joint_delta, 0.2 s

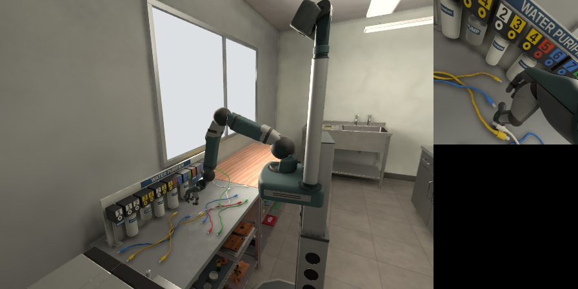R joints 2 58 112 -28 15, 587 7 96, 3 15 -99, 97 -23 0, 17, tips 17 25 107, 17 69 108, 7 44 74. Torso joints 794. Base. Camera -1 1002 768, 36 -90 -25, -93 -37 -4

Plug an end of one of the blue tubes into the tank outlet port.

R480551489439614501t500499500i500500500m500500499 B500500500
